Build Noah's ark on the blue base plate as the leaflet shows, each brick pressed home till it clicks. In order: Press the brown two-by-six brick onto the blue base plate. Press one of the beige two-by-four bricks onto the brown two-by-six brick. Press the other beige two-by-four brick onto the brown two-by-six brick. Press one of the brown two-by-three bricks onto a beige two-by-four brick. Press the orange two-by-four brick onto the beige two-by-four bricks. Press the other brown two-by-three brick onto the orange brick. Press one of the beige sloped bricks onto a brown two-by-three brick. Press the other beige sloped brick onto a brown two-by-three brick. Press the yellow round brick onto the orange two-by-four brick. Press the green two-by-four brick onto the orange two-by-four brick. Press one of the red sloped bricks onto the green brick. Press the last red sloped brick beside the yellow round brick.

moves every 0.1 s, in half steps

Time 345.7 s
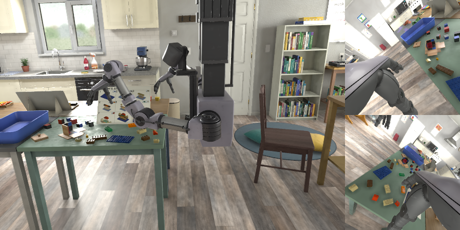C518 R481594670500600500400500503096t515488623i526605624m505606625r484606622l460602603e548592721 L394589596500600500600500498096t515512623i526395624m505394625r484394622l460398603e458602560

hold
Lm500502500
Lm500519499r501511501l500502501
Lm500544485r504542494l505524507
Lm500555462r505563467l511553495
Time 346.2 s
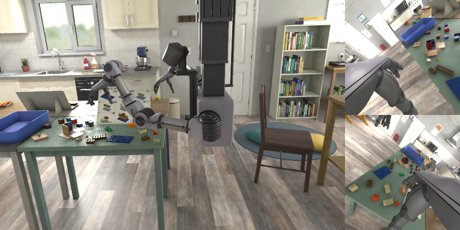C518 R481594670500600500400500503096t515488623i526605624m505606625r484606622l460602603e548592721 L394589596500600500600500498086t515512623i526395624m505427618r486422620l463412609e458602560

Li500501500m500542456r504551447l512561467
Lm500518468r501523457l507539453
Lr500504479l502511465
Li500499500m500501494r500501493l499498485
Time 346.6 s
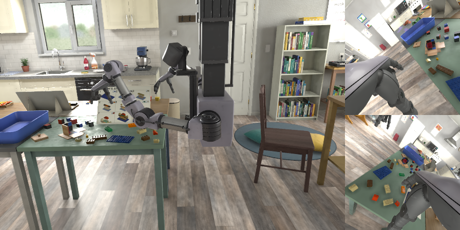C518 R481594670500600500400500503096t515488623i526605624m505606625r484606622l460602603e548592721 L394589596500600500600500498071t515512623i526396625m505456578r489460571l473463564e458602560

Lm500500496r500500495l500499494
R500498500e500498500 L500498500
R500492500e500492500 L500492500r500499498e500492500
R500482500e500482500 L500482500e500482500
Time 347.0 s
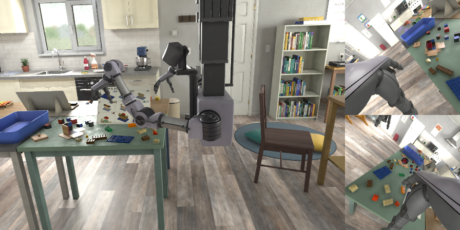C518 R481593670500600500400500503096t515488623i526605624m505606625r484606622l460602603e548591721 L394588596500600500600500498072t515512623i526395625m505456575r489460567l473463560e458602560

R500472500e498474500 L500472500e500474500
R500466500e498466502 L500466500e500466500
R500458500e509452497 L500460500e500458500
R500452500e526434492 L500452500e500450498
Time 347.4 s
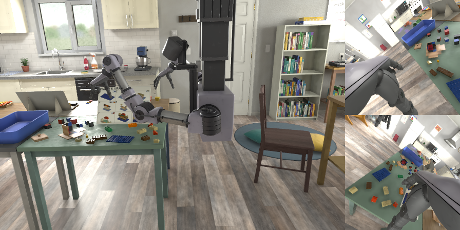C518 R481585670500600500400500503096t515488623i526605624m505606625r484606622l460602603e549583721 L394580596500600500600500498072t515512623i526395625m505456575r489460566l473463560e458594560

R500448500e530430491 L500448500e500448498
R498454500e511448496 L500454500e500454498
R498456500e502454498 L500456500e500456500
R500458500e500456500 L500458500e500458500
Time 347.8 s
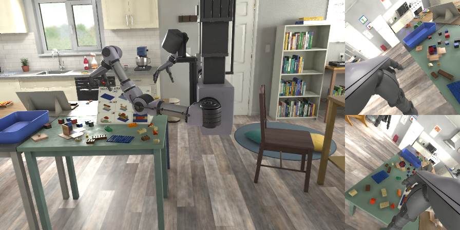C518 R481575670500600500400500503096t515488623i526605624m505606625r484606622l460602603e553570719 L394570596500600500600500498072t515512623i526395625m505456575r489460566l473463560e458584560

R500460500e498462502 L500462500e500460500
R500460498e498462502 L500460500e500460500
R500460500e496464501 L498460500e500462500
R500458500e500458500 L500458500e500458500
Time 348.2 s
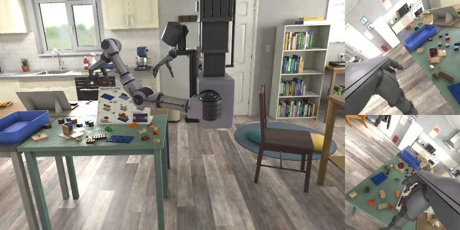C518 R481567670500600500400500503096t515488623i526605624m505606625r484606622l460602603e553562719 L394562596500600500600500498072t515512623i526395625m505456575r489460566l473463560e458575560

R500460500e498460502 L500460500e500460500
R500462500e496462501 L500462500e500462500
R500458500e502456498 L500458500e500458500
R500458500e504454499 L500458500e500458500
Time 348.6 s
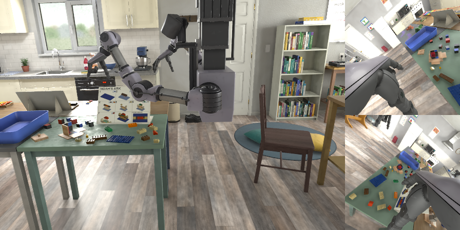C518 R481557670500600500400500503096t515488623i526605624m505606625r484606622l460602603e553553719 L394552596500600500600500498072t515512623i526395625m505456575r489460566l473463560e458566560

R500460500e500460500 L500460500e500460500
R500462500e493466503 L500462500e500462500
R500458500e500458500 L500458500e500458500
R500460500e498460500 L500460500e500460500
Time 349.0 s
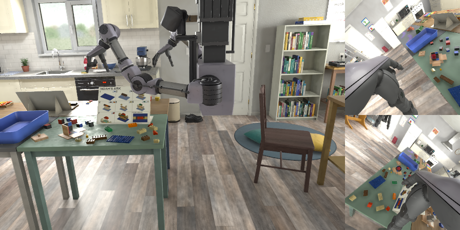C518 R481549670500600500400500503096t515488623i526605624m505606625r484606622l460602603e553544719 L394544596500600500600500498072t515512623i526395625m505456575r489460566l473463560e458557560

R500460500e502458500 L500460500e500460500
R500462500e496464501 L500462500e500462500
R500460500e498460500 L500460500e500460500
R498460498e502458500 L500460500e500460500
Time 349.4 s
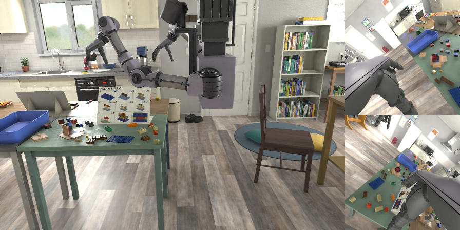C518 R481540670500600500400500503096t515488623i526605624m505606625r484606622l460602603e553536720 L394535596500600500600500498072t515512623i526395625m505456575r489460566l473463560e458549560

R500458500e498458500 L500458500e500458500
R500458500e498460502 L500460500e500460500
R500458500e498460502 L500458500e500458500
R500458500e498460502 L500456500e500456500
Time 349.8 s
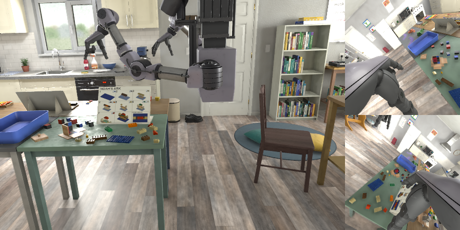C518 R481531670500600500400500503096t515488623i526605624m505606625r484606622l460602603e553527720 L394526596500600500600500498072t515512623i526395625m505456575r489460566l473463560e458540560

R500460500e493464503 L500460500e500460500
R500466500e483476505 L500466500e500468502
R500474500e470492509 L500474500e500474502
R500482500e479496507 L500482500e500484502
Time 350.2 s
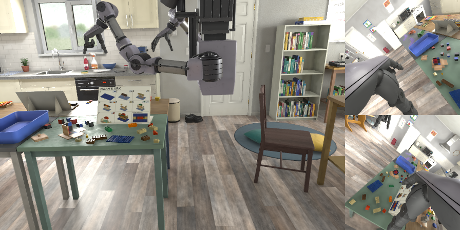C518 R481524670500600500400500503096t515488623i526605624m505606625r484606622l460602603e549522721 L394519596500600500600500498072t515512623i526395625m505456575r489460566l473463560e458533560

Re496494501
hold
hold
hold
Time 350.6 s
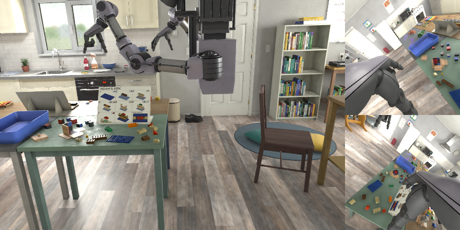C518 R481524670500600500400500503096t515488623i526605624m505606625r484606622l460602603e548521721 L394519596500600500600500498072t515512623i526395625m505456575r489460566l473463560e458532560

hold
L498498500
L491502494502496502500
L474508486503488507500
L452516472504476511500
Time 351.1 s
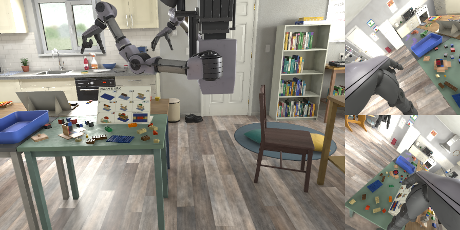C518 R481524670500600500400500503096t515488623i526605624m505606625r484606622l460602603e548521721 L390520594497600501600503504072t515512623i526395625m505456575r489460566l473463560e458533559

L429524454507464517500
L411532437508456526500
L398538416509450534500
L388542396508444540500
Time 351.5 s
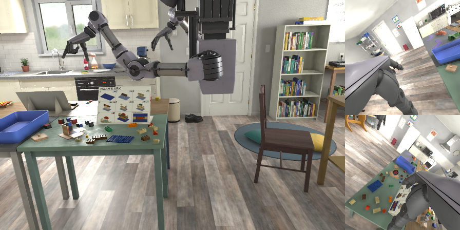C518 R481524670500600500400500503096t515488623i526605624m505606625r484606622l460602603e548521721 L370527579476597503591521537071t515512623i526395625m505456575r489460566l473463560e456539555

L385546377504442547500
L389546362501444555500
L401544354496450562500
L414542350489458565500
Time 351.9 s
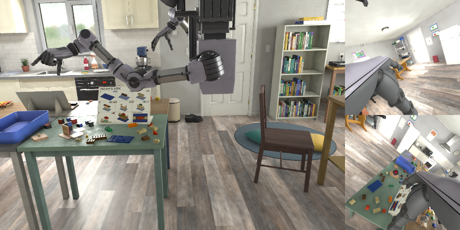C518 R481524670500600500400500503096t515488623i526605624m505606625r484606622l460602603e548521721 L346536550442581487556551566071t515512623i526395625m505456575r489460566l473463560e455550547

L432540363483472564500
L442542373477482565500
L457544393474498560500
L469550418471512552500
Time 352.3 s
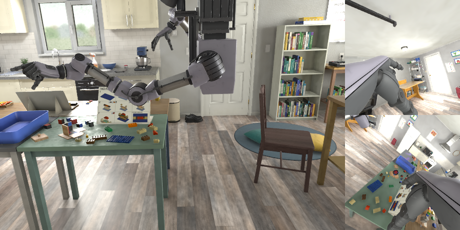C518 R481524670500600500400500503096t515488623i526605624m505606625r484606622l460602603e548521721 L334543524416546471522578559071t515512623i526395625m505456575r489460566l473463560e457565538

L480562440469524541500
L488574464471532528500
L493588479475536516500
L500596490479538505500
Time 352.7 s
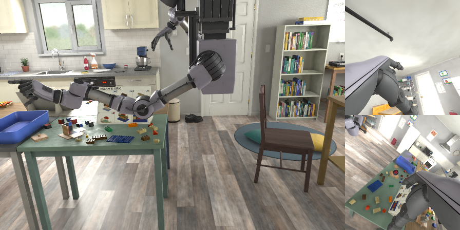C518 R481524670500600500400500503096t515488623i526605624m505606625r484606622l460602603e548521721 L331559518404525486519591537071t515512623i526395625m505456575r489460566l473463560e462578528

L507602495483540495500
L513596496486536489500
L513590496488530486500
L512578498492524487500e517520483
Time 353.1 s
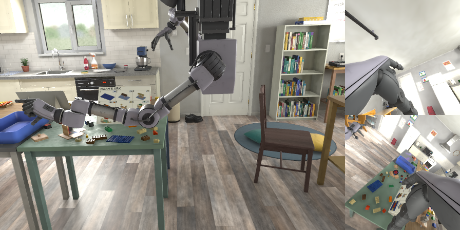C518 R481524670500600500400500503096t515488623i526605624m505606625r484606622l460602603e548521721 L333579517406533507534592522071t515512623i526395625m505456575r489460566l473463560e468587521

L510556500496516489500e512514492
L508538499497510491500e509508495
hold
L500502498
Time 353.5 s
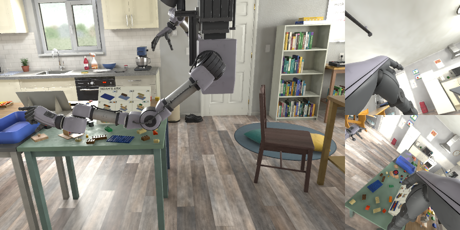C518 R481524670500600500400500503096t515488623i526605624m505606625r484606622l460602603e548521721 L335586518408538512539590518071t515512623i526395625m505456575r489460566l473463560e470589519

hold
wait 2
L499500504500502500500
L504502511500506500500
L515504521498512500500
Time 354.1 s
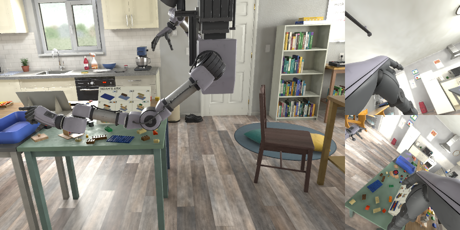C518 R481524670500600500400500503096t515488623i526605624m505606625r484606622l460602603e548521721 L335586518408538513540590517071t515512623i526395625m505456575r489460566l473463560e470589519

L525510535494520497500
L537520547493528491500
L548528553492532485500
L562540551493532479500
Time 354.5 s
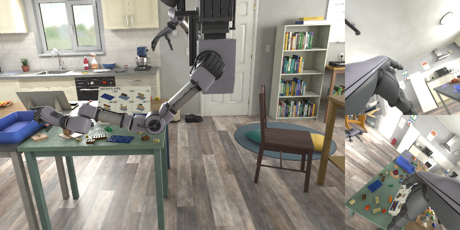C518 R481524670500600500400500503096t515488623i526605624m505606625r484606622l460602603e548521721 L343590528415544528547588505071t515512623i526395625m505456575r489460566l473463560e475595521

L577552547491532470500
L589564535490526460500
L602572519490516452500
L614578497489502443500
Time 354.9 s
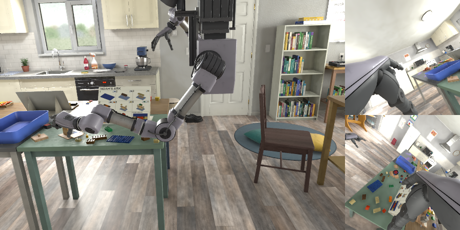C518 R481524670500600500400500503096t515488623i526605624m505606625r484606622l460602603e548521721 L362604536437567538569571489071t515512623i526395625m505456575r489460566l473463560e488606522

L624576474490488439500
L630564453494472438500
L636552436496458440500
L640540424497446445500
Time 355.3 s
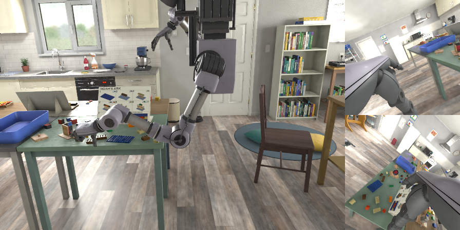C518 R481524670500600500400500503096t515488623i526605624m505606625r484606622l460602603e548521721 L391619526466590526594535503071t515512623i526395625m505456575r489460566l473463560e504615524

L643524420498438453500
L643512420498432461500
L638502428499430467500
L620494439500436476500
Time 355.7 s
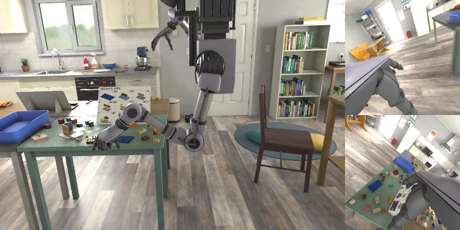C518 R481524670500600500400500503096t515488623i526605624m505606625r484606622l460602603e548521721 L422622509484598514587508548071t515512623i526395625m505456575r489460566l473463560e519620526

L601490452501446484500
L583490463500456488500
L559494475499468492500
L531496487501484496500
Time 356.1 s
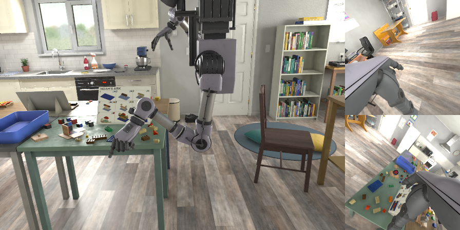C518 R481524670500600500400500503096t515488623i526605624m505606625r484606622l460602603e548521721 L440620501488599510566501575071t515512623i526395625m505456575r489460566l473463560e527621527

L509500497500496498500
hold
hold
hold
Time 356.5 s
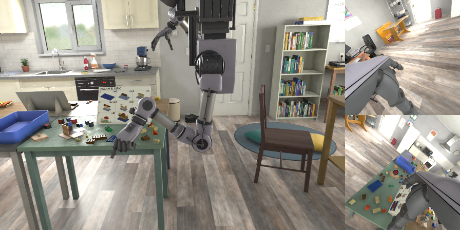C518 R481524670500600500400500503096t515488623i526605624m505606625r484606622l460602603e548521721 L441620500488599510565500576071t515512623i526395625m505456575r489460566l473463560e527621527

hold
L500500500 B500502497
B499505494
B498509490
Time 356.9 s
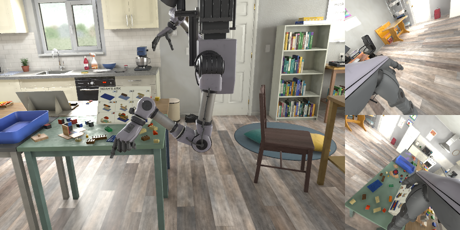C518 R483524670500600500400500504096t515488623i526605624m505606625r484606622l460602603e549521720 L441620500488599510566500575071t515512623i526395625m505456575r489460566l473463560e527621526

B498512486
B498515481
B497518477
B496521474
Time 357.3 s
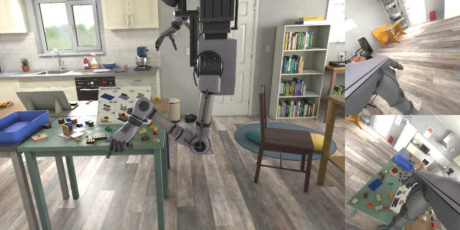C518 R489524667500600500400500510096t515488623i526605624m505606625r484606622l460602603e557521714 L437620500489599511570500571071t515512623i526395625m505456575r489460566l473463560e525621521

B496525470
B496528466
B496531462
B495533459
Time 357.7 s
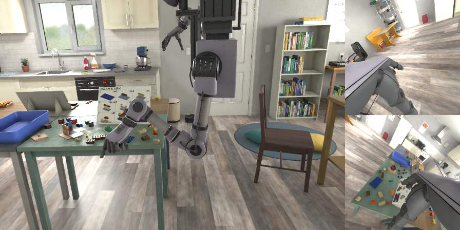C518 R500524660500600500402500520096t515488623i526605624m505606625r484606622l460602603e572522701 L430620500490599512577500564071t515512623i526395625m505456575r489460566l473463560e520621512

B495537455
B494540451
B494542449
B494544446
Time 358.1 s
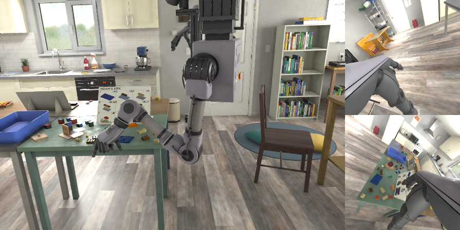C518 R513524649500600500406500534096t515488623i526605624m505606625r484606622l460602603e590522679 L422620501492599513586500552071t515512623i526395625m505456575r489460566l473463560e512621500

B494547442
B494550438
B494552436
B494554434
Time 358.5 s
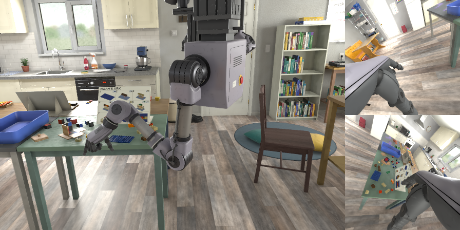C518 R528524633500600500414500551096t515488623i526605624m505606625r484606622l460602603e608522649 L410620504495599514594500535071t515512623i526395625m505456575r489460566l473463560e500621487

B493557430
B493559428
R500500500 B493561427
B493562424
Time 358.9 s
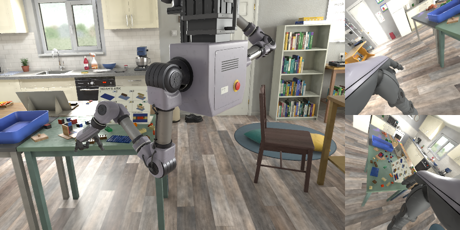C518 R541523610500600500427500569096t515488623i526605624m505606625r484606622l460602603e623521609 L398620510498599515599500514071t515512623i526395625m505456575r489460566l473463560e482621474

L498498498500500500500 B493563422
B493565420
B493567419
L500500500 B493567418
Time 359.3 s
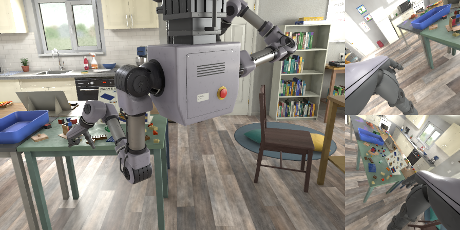C518 R549524583500600500446500584096t515488623i526605624m505606625r484606622l460602603e629521563 L387620519501599515599500490071t515512623i526395625m505456575r489460566l473463560e460621465

B493570415
B493571413
B493570414
B493571413
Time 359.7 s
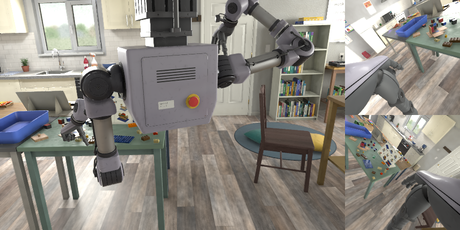C518 R551523552500600500469500595096t515488623i526605624m505606625r484606622l460602603e622521512 L377620533505599514593500464071t515512623i526395625m505456575r489460566l473463560e434621461

B493572413
B492573411
B499572410
B507571410
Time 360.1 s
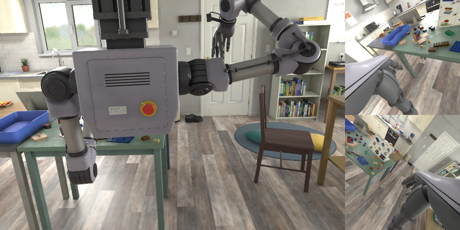C518 R544524522500600500495500600096t515488623i526605624m505606625r484606622l460602603e603521465 L371620549508599512581500441071t515512623i526395625m505456575r489460566l473463560e408621464

B509572410
B505572410
B499572412
B494572413
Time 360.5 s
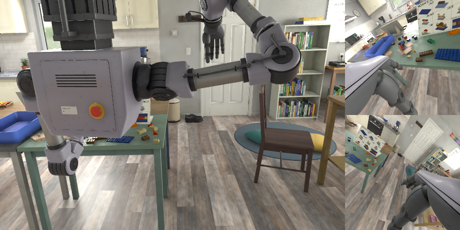C518 R529523499500600500522500598096t515488623i526605624m505606625r484606622l460602603e571521429 L370620571511599509563500422071t515512623i526395625m505456575r489460566l473463560e383621480

B492571413
B492571412
B493569416
B493568418
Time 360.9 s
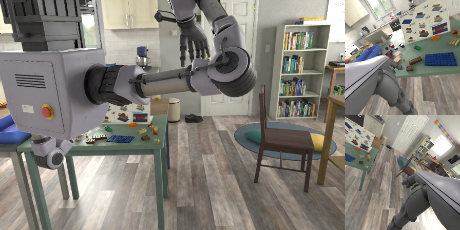C518 R508523477500600500546500589096t515488623i526605624m505606625r484606622l460602603e531521398 L373620586513599506541500409071t515512623i526395625m505456575r489460566l473463560e362621495

B493567417
B493565420
B493565421
B493563423
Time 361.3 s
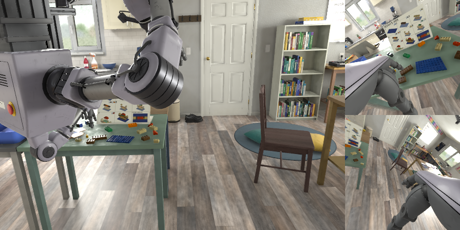C518 R484524461500600500566500575096t515488623i526605624m505606625r484606622l460602603e487521379 L378620600514599503518500402071t515512623i526395625m505456575r489460566l473463560e346621514

B493560427
B493558429
B493556431
B494555432
